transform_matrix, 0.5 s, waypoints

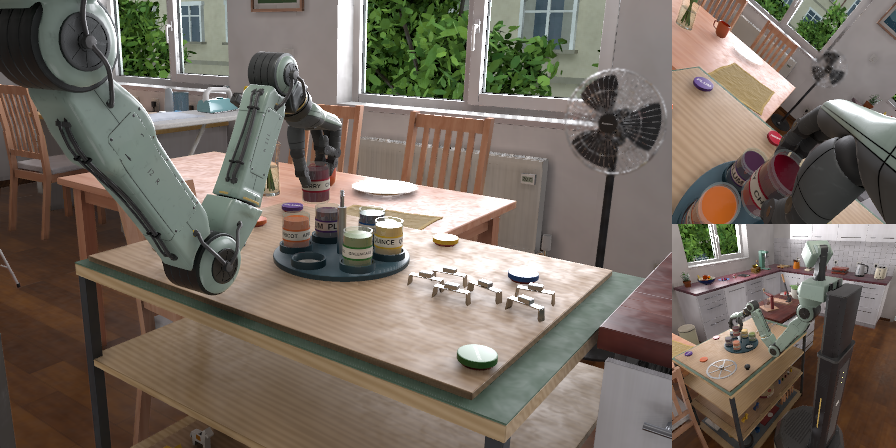R 645 110 190, 18 4 -98, 96 19 19, 50, tips 19 21 149, 31 89 150, 8 90 150, -13 51 67. Base. Camera -305 -811 457, 71 65 -27, 67 -74 1
matrix: -0.197 0.963 0.182 0.645 0.980 0.194 0.036 0.110 0.000 0.186 -0.983 0.190; gripper: 0.050; thumb: 0.019 0.021 0.149; index: 0.031 0.089 0.150; middle: 0.008 0.090 0.150; ring: -0.013 0.051 0.067
base: 0.000 0.000 0.000

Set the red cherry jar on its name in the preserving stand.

matrix: -0.198 0.965 0.169 0.575 0.980 0.196 0.033 0.062 -0.001 0.173 -0.985 0.137; gripper: 0.035; thumb: 0.021 0.044 0.144; index: 0.030 0.077 0.148; middle: 0.008 0.079 0.147
